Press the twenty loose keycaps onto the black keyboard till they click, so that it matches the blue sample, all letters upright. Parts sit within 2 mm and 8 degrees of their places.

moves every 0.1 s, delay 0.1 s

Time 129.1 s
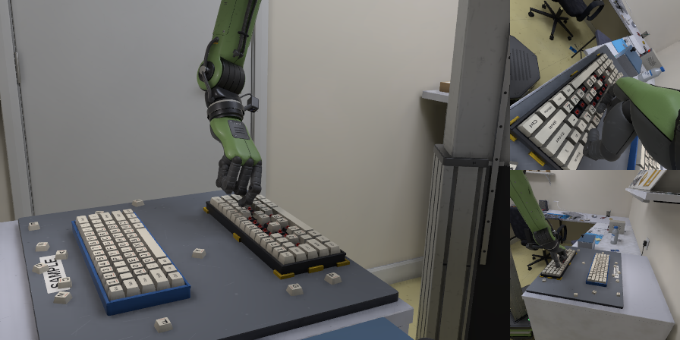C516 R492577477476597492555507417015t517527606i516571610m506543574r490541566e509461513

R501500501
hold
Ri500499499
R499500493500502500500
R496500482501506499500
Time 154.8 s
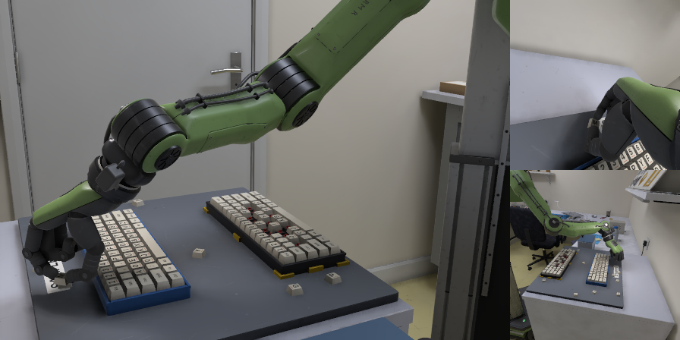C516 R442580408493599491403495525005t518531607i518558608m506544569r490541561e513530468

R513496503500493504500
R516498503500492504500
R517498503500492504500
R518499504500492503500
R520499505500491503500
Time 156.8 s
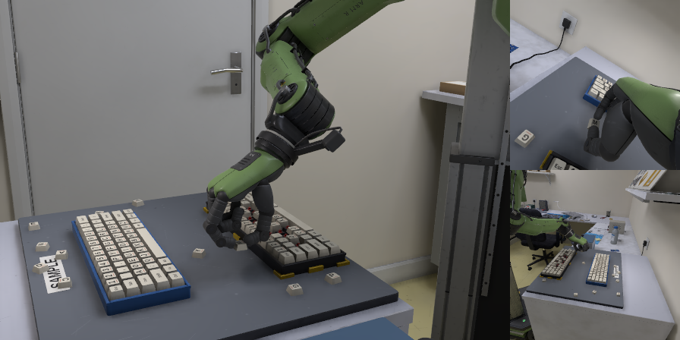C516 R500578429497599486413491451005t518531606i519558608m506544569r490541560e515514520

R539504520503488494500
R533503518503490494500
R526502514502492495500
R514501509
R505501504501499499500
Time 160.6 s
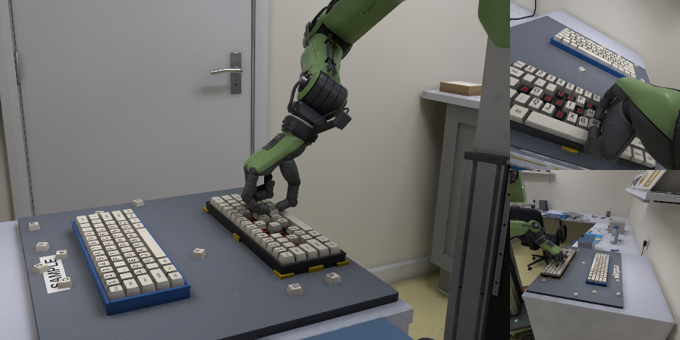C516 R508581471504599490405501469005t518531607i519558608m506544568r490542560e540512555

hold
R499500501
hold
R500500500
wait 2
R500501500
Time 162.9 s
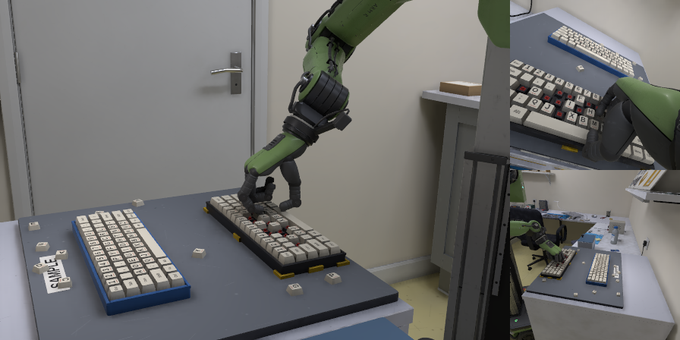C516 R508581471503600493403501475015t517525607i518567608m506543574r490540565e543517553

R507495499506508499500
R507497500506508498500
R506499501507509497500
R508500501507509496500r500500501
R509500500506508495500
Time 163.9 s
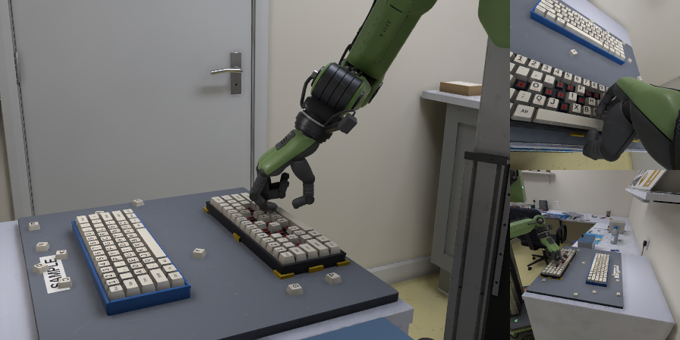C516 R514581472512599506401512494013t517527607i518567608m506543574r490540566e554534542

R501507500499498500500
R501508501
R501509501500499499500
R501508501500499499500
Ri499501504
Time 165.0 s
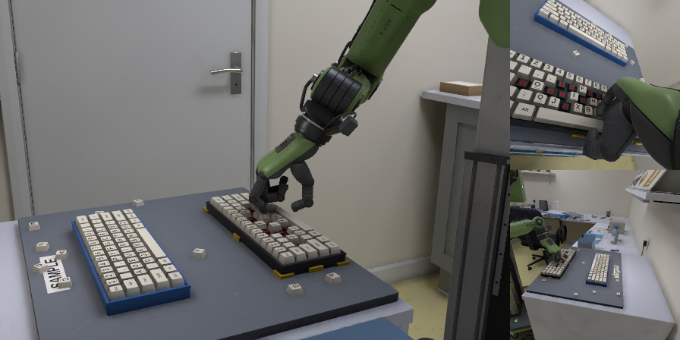C516 R514582472510599504401510492012t517527607i518565606m506543574r490540566e554532544

R501508503
R503508501501499498500i498505506
R504508499500498498500i498506506
R504509499i498506506
R503508499
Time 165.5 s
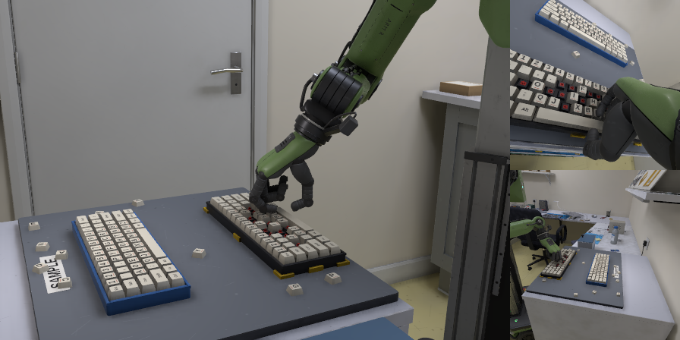C516 R514581472510599504401510490013t517527607i517566608m506543574r490540566e554532544

R501502500502503498500i499505505
R499496501503505498500
R495492500504507499500i499505503
R492489499505507500500i499504501
R494492499i500498497
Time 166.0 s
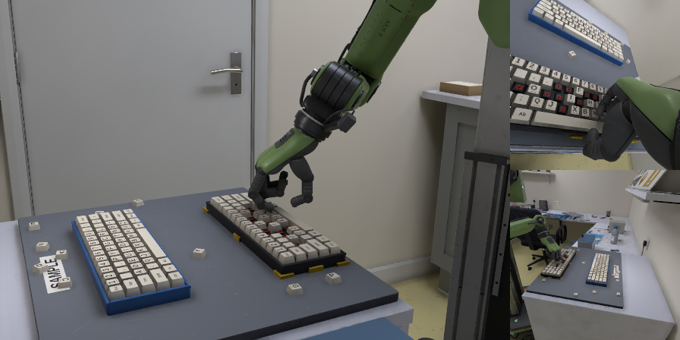C516 R512578472511599507401511499015t517527607i516571612m506543574r490540566e552535540

Ri501496496
hold
hold
Ri500499499
hold
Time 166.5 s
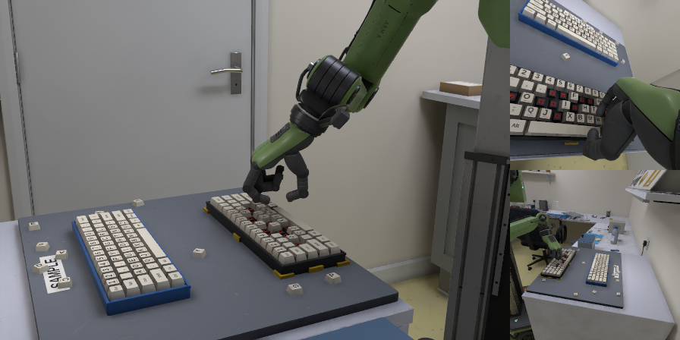C516 R511577472511599509401511501014t517527607i517567608m506543574r490540566e551535539

R502501500
R504503501499497500500
R506505502498496500500
R507506502498497499500
R505505501498499499500
R502504500
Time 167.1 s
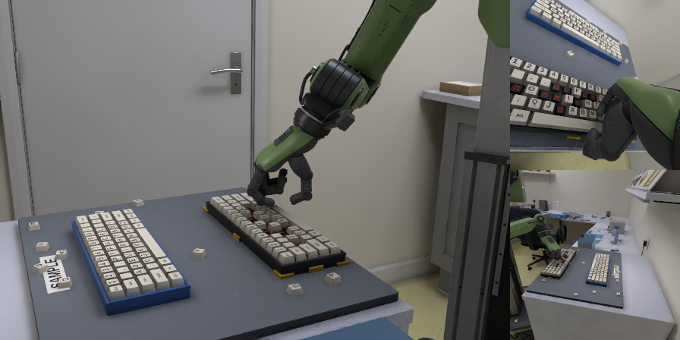C516 R514579473511599507401512496013t517527607i517567608m506543574r490540566e554533542

R501503500499499500500
R500503500
R500505500500499500500
R500507500499498500500
R501507501499498500500
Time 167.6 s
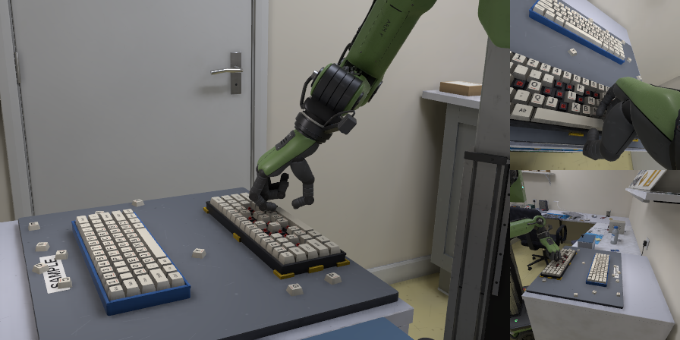C516 R514581472511599506401512494013t517527607i517566606m506543574r490540566e554533543

R501509501500498499500
R501509501
R501508501i499502504
hold
Ri499503505
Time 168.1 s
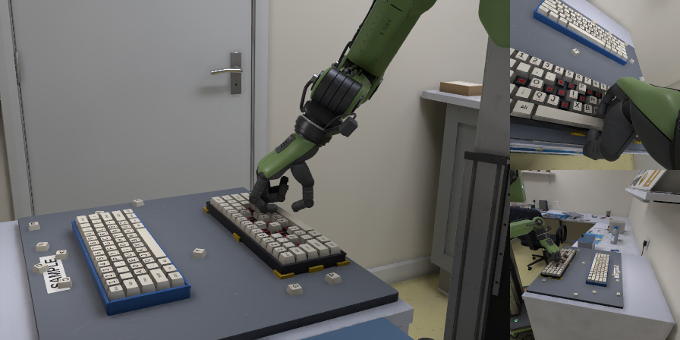C516 R514582472511599505401511492012t517527607i518565605m506543574r490540566e554532544

Ri499504506
R500508501
R499508503501501499500i499505506
R499508503502502499500
Ri498507507
R501508501501500498500i498508507
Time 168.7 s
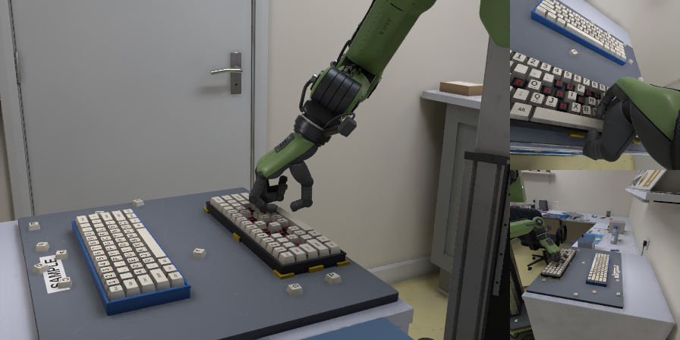C516 R513582473510599505401510493011t517527607i518563606m506543574r490540566e553531544

R504508499500498498500i498509507
R504509498500498498500i498510506
hold
R501510498i498508505
R498510498502501498500
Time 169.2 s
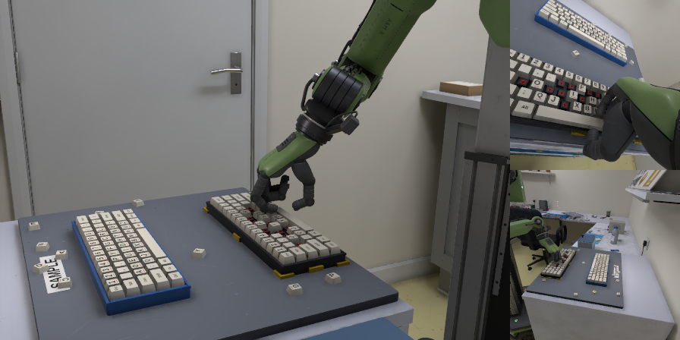C516 R514581472510599504401510491013t517527607i517567608m506543574r490540566e554531545

R497510498i498508505
hold
R501509500i498511506
R503509502
R503510504i498511506
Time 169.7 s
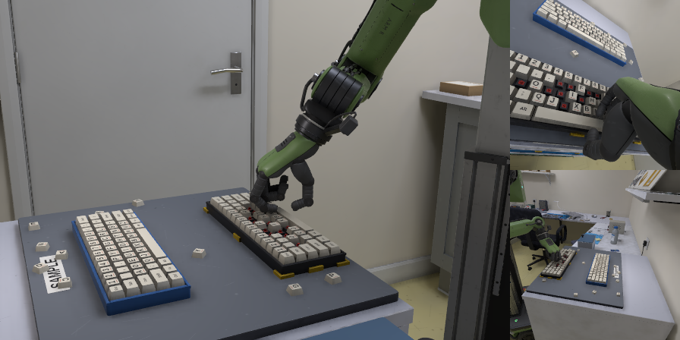C516 R514581472510599504401510491013t517527607i517566608m506543574r490540566e554531545

Ri498511506
R501506502502501498500
R500498501503504498500
R496493499504506499500i498510504
R492489497505507499500
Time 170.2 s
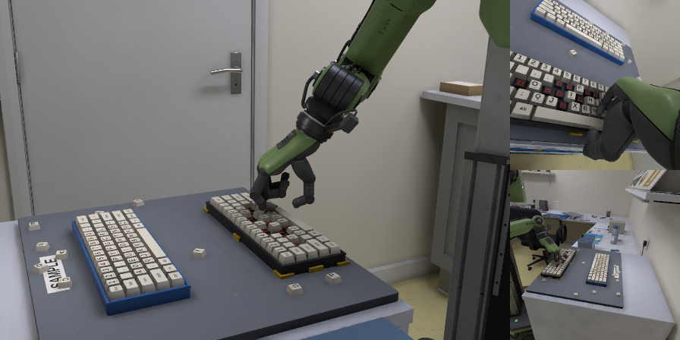C516 R513579473510599506401511496017t517527607i516575613m506543574r490540566e553532543

R492490496504506500500i500497498
Ri501492496
Ri502492496
Ri501495497
R500500500
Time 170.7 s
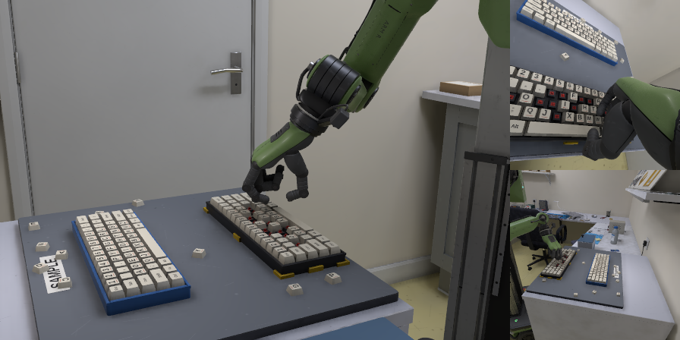C516 R511577472511599509401511502014t517527607i517568608m506543574r490540566e551535539

R501501500500498500500
R504503500499496500500
R506505502498496500500
R507506502498497499500
R506506501498499499500
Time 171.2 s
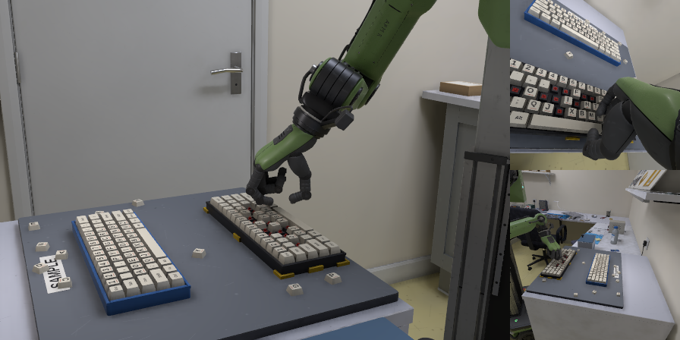C516 R514579473511599508401511496013t517527607i517567608m506543574r490540566e553534542

R503504500
R500503500499499500500
R500504500
R500505500499499500500
R500507500499498500500
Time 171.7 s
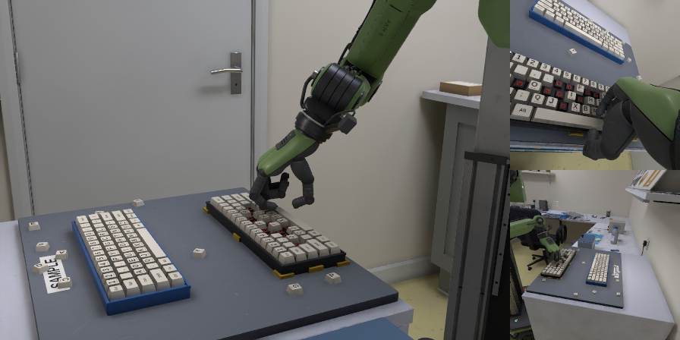C516 R514581473511599506401512495013t517527607i517567608m506543574r490540566e554533543

R500508501
R501509501500498499500
R501510501500498499500
Ri499501504
Ri499501505
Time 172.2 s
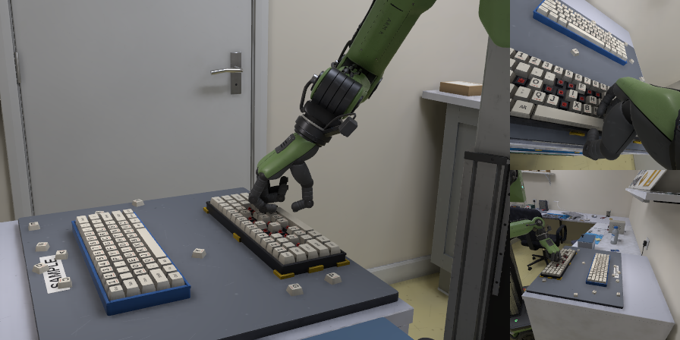C516 R514582473510599504401511491013t517527607i518566604m506543574r490540566e554531545

R502508500i499502506
hold
R501509500i499503507
R499509500502501498500
R499509500
Ri498506507
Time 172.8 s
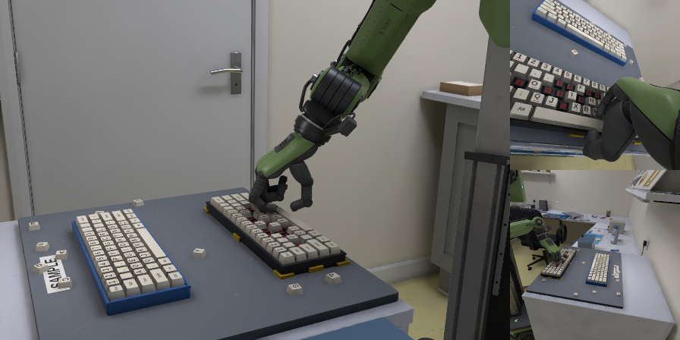C516 R513582473510599505401510492012t517527607i518564606m506543574r490540566e553531544

R502510500
R505510501501498498500i498508507
R506510501i498508507
R504511501501499497500i498507506
R502511500
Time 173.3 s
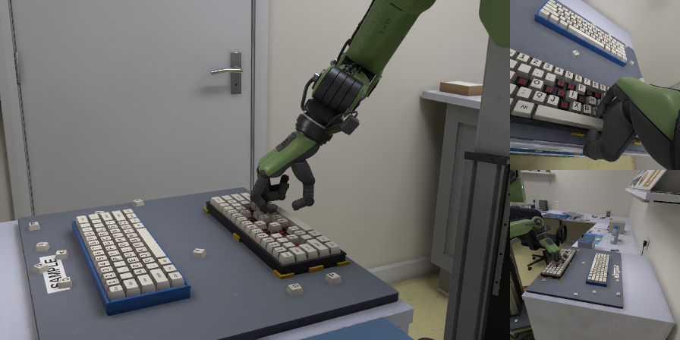C516 R514581473510599504401510490013t517527607i517567608m506543574r490540566e553530546

R500511498i499506505
R499511497
hold
R500511499502501497500
R500511502
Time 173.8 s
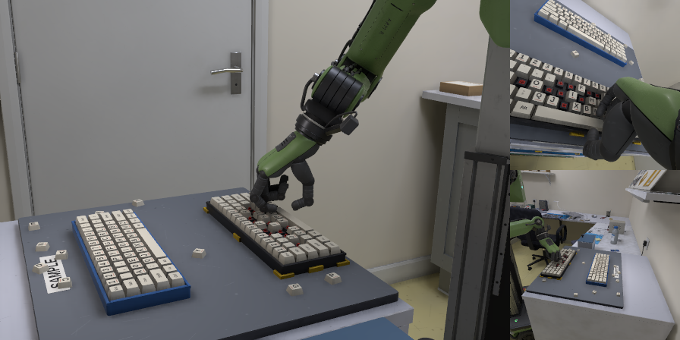C516 R514581473510599504401510491013t517527607i517566608m506543574r490540566e553531545

R501511504502501498500
Ri498509505
R501511502
R501511501
R501507500
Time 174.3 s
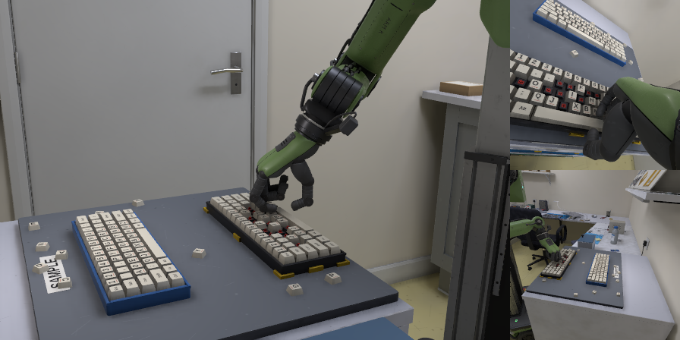C516 R514581473510599504401510492013t517527607i517566607m506543574r490540566e553531545

R501499500503503498500i498510506
R498492499504506499500i498510505
R493489498504507499500
R493490497504506500500i501498498
R497494498i502493496
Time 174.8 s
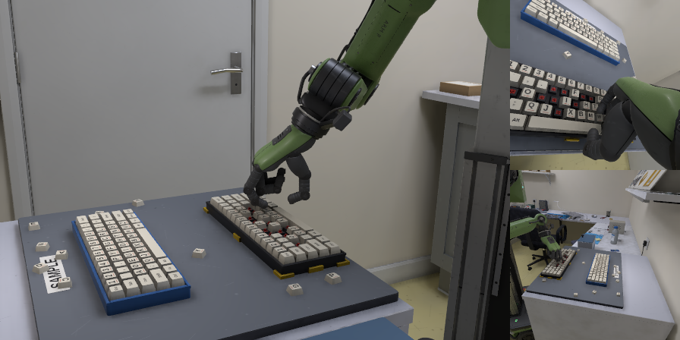C516 R512577472511599509401511501017t517527607i516575612m506543574r490540566e551535539

R499498499i501493496
hold
Ri500498499
Ri500499499
R499500499
R489500496501499501500
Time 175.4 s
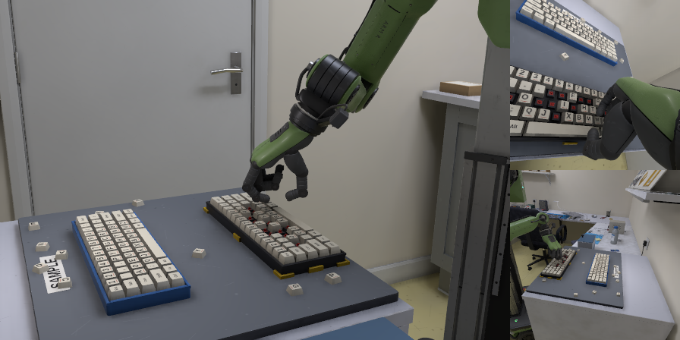C516 R511577472511599510401511502013t517527607i517567608m506543574r490540566e551536538

R477500492502499503500
R465499488502499504500
R458498486503499505500
R453497485503499505500
R450496485503499505500
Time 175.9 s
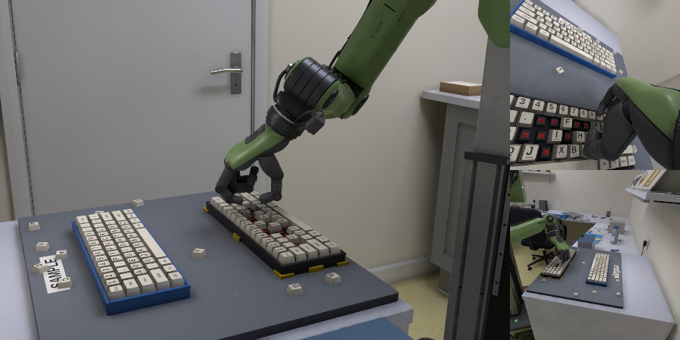C516 R495576467505599514400505500013t517527607i517567608m506543574r490540566e541538528

R450495486503499504500
R449496486502499504500
R449497487502499503500
R449497488502499502500
R449499488501498502500
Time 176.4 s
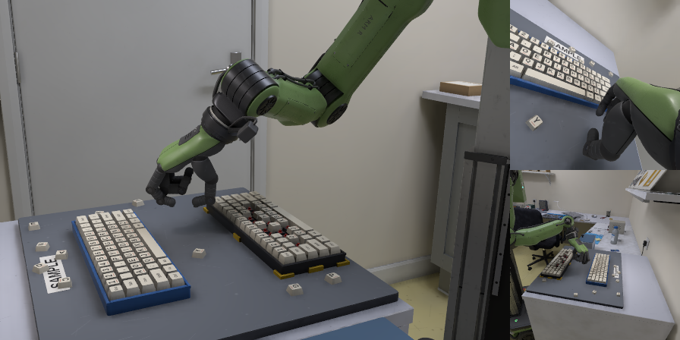C516 R468575459499598519400500499013t517527607i517567608m506543574r490540566e529538512

R449501489
R449502490500498502500
R450503491500498501500
R453505491499497501500
R456506492498497501500
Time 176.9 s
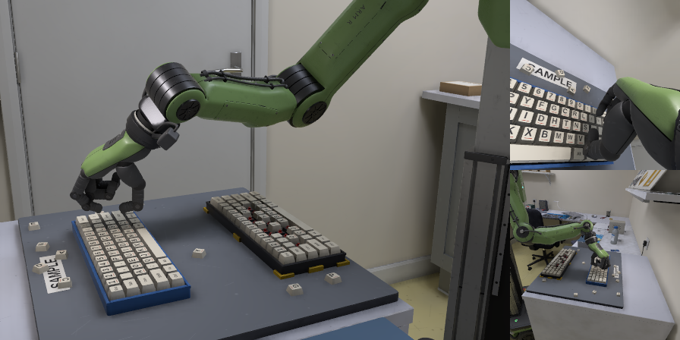C516 R440576452498598519400499495013t517527607i517567608m506543574r490540566e518533495

R462507494498497501500
R468507496498497501500
R475506497498498501500
R482504498498499501500
R491502500499499501500
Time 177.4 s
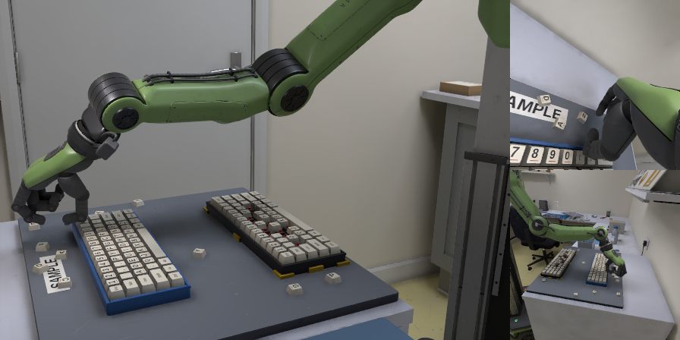C516 R422579449497599516400498491013t517527607i517567608m506543574r490540566e510526483

hold
R500500501
hold
hold
R498505499499500500500
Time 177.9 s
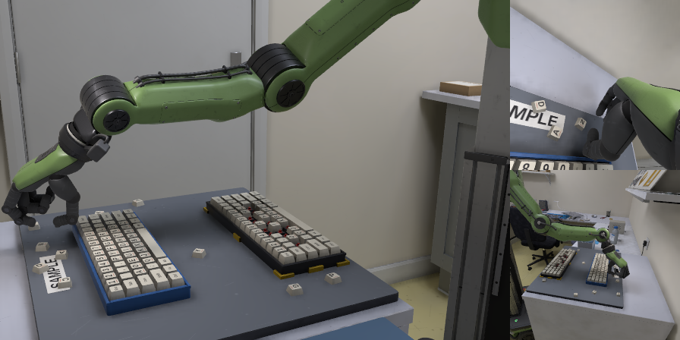C516 R421580449496599516401497490013t517527607i517567608m506543574r490540566e510526483

R496510497499500499500
R496513496498500498500
R497513496
R499513497498499500500
R500510499
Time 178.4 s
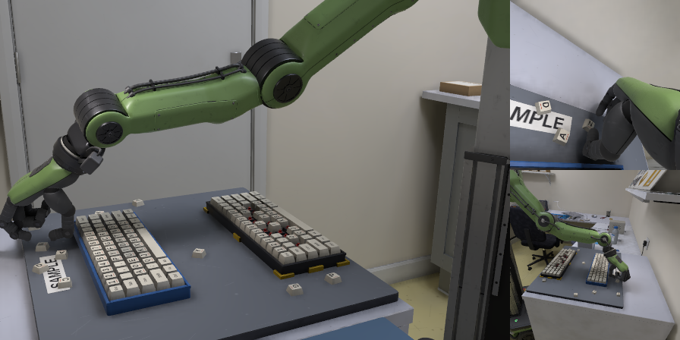C516 R419587447497599513401499490013t517527607i517567608m506543574r490540566e509523478

R500505500
hold
R500500500
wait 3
Rt500504500i500495500
hold
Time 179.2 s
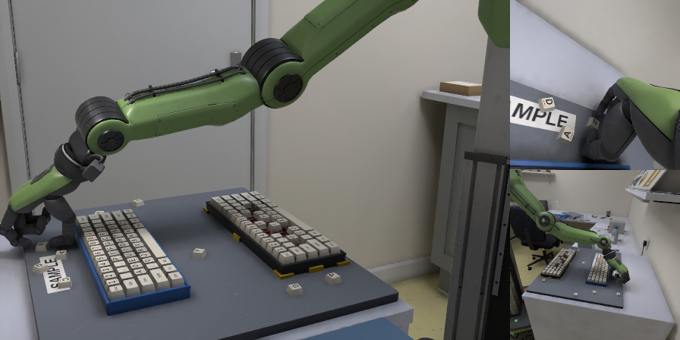C516 R419588447497599512401499490012t517528607i517566608m506543574r490540566e509523478

Rt500504500i500495500
Ri501495500
Rt500502500i501495500
Rt500502500i501495500
Rt500503500i500495500
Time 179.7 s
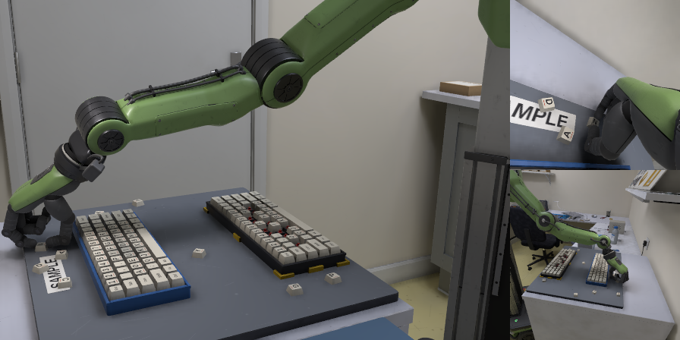C516 R419588447497599512401499490004t517532607i519559608m506543574r490540566e509523478

Rt500500499i500498499r500500499
Rm500500498r500500498
Rm500500497r500500497
Rt500503499i500498499
hold
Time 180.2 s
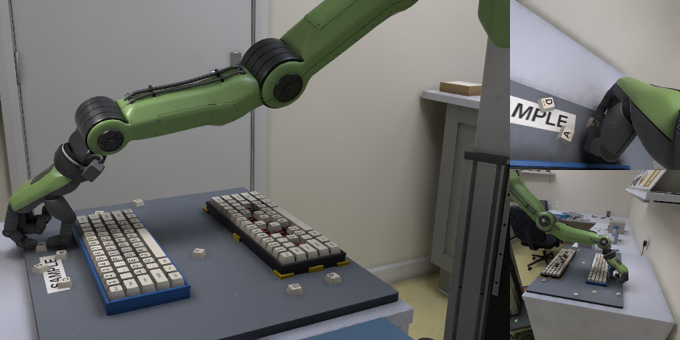C516 R419588447497599513401499490004t517532607i518558608m506543571r490540563e509523478

hold
R500499500500500499500i501496498m500500499r500501499
R500497500m500500498r500501498
R500495500501501499500
R500494500m500500498
R500493500501501499500
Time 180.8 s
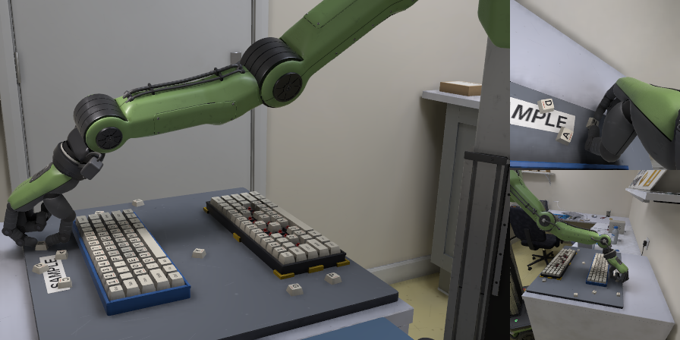C516 R419586447499599513400500490004t517532607i519558608m506543569r490541561e508522477

R500494500
R500496500
hold
hold
hold
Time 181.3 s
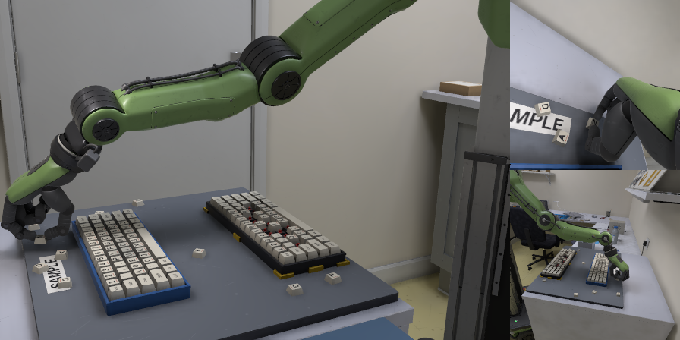C516 R419584447500599514400501491004t517532607i519558608m506543568r490541561e508522477

R500496500501501499500
R500492500
R501489500501501499500
R503489501502500500500
R505491502
R507495503501499502500
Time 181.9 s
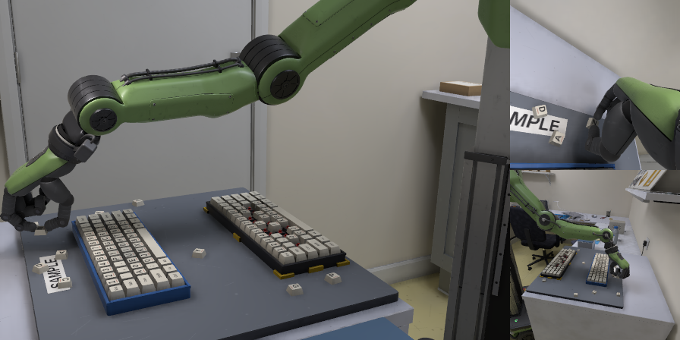C516 R420580448500599516400502492004t517532607i519558608m506543568r490541561e508523479

R508497503501499503500
R510498504501498504500
R510498503500498504500
R511498504500498503500
R512498504500498503500
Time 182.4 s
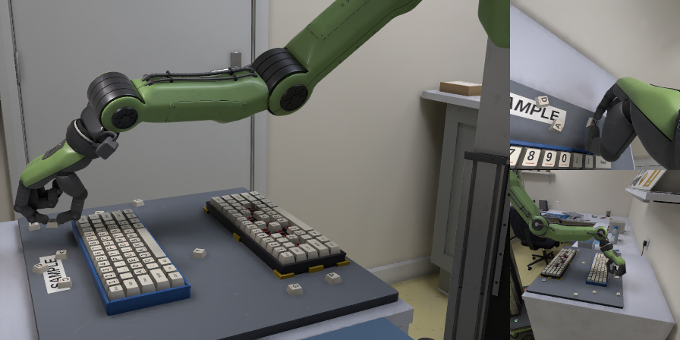C516 R425578450494598517401496489004t517532607i519558608m506543568r490541561e513529488

R514499504500498503500
R516499504500498503500
R517499505500498503500
R517500506500497503500
R518500506500497503500
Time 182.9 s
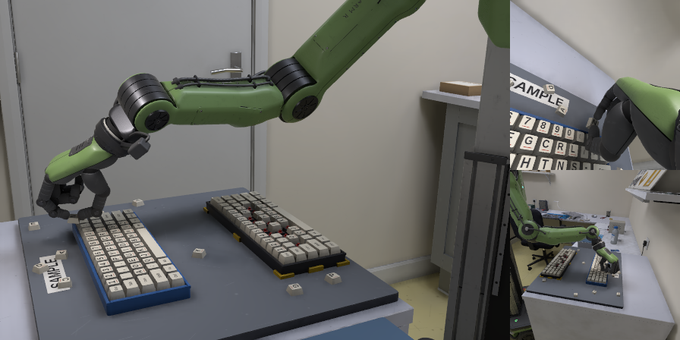C516 R432577453487598517402490485004t517532607i519558608m506543568r490541561e519534499

R519500506500497502500
R520500506500498502500
R522500507500497502500
R524500507500497502500
R525500507499497501500
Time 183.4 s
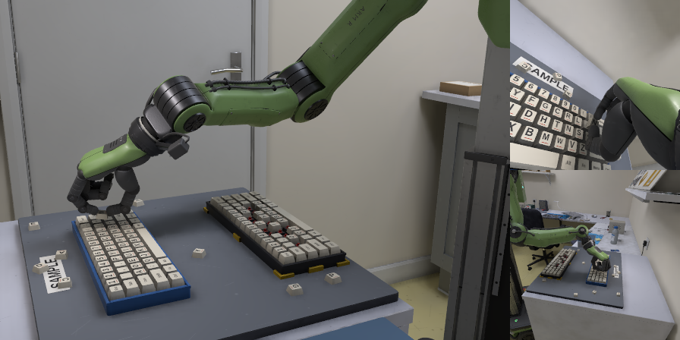C516 R443577457481597516403485480004t517532607i519558608m506543568r490541561e524535513

R526500508499497501500
R528501509500497501500
R529501509500496500500
R531502509499496499500
R532502510499496499500
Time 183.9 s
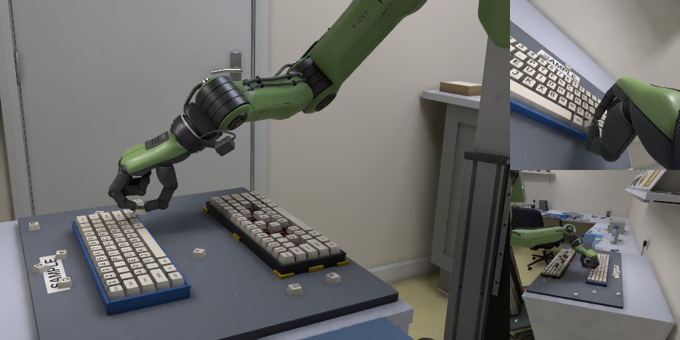C516 R458577461479597514405483474004t517532607i519558608m506543568r490541561e530532527

R534502510500496498500
R535502510500496498500
R535502510500496497500
R536502511500496496500
R537503512500496496500
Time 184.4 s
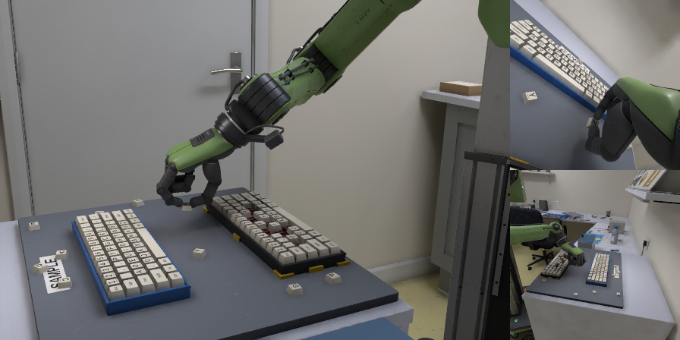C516 R478577468482598512407486466004t517532607i519558608m506543568r490541561e533524541

R538504512500496495500
R538504512500497494500
R536503511500497494500
R531503510500497494500
R524503508500498495500
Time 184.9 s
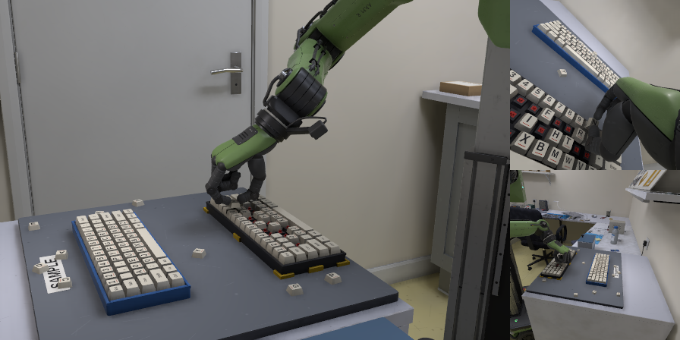C516 R495578474489599510408494461004t517532607i519558608m506543568r490541561e535513551

R515502505
hold
hold
hold
hold
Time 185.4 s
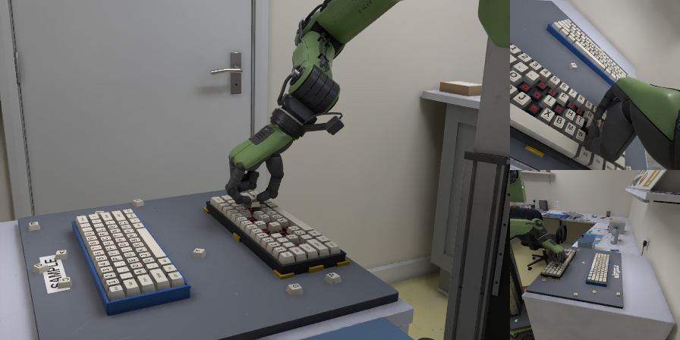C516 R500579476493599510409498460004t517532607i519558608m506543568r490541561e535512553

R500503501501499500500
R501506501502498500500
R501506500501499499500
R500505500500501499500
hold
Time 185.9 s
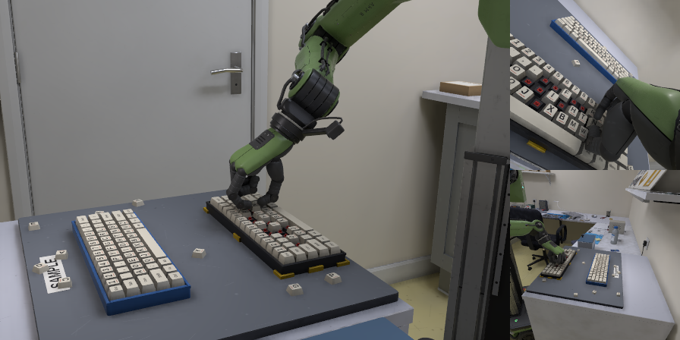C516 R500581476493599512409499459004t517532607i519558608m506543568r490541561e538515552

hold
hold
hold
R500500499
hold
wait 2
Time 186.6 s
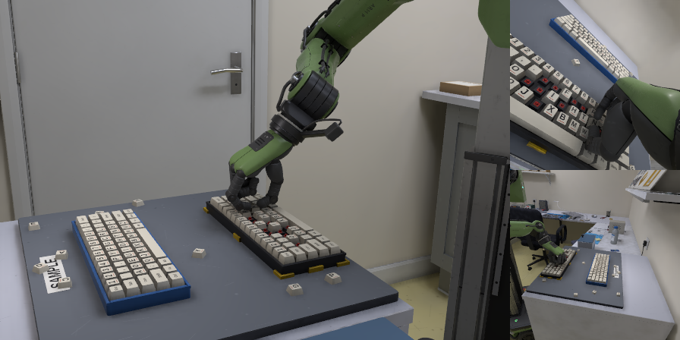C516 R500581476493599512409499459004t517532607i519558608m506543568r490541561e538515552

Rt501503498i500497499r500500499
R500501500
hold
hold
R499501500500500500500
hold
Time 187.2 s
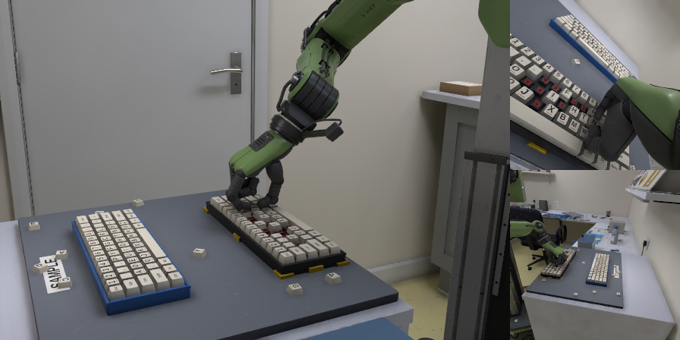C516 R500581476493599512409499459004t518532607i518558608m506543568r490541560e538515552

hold
R500500500t500502498
Rt500501500i500499500
Rt500499500i500501500
Rt500497500i500502500
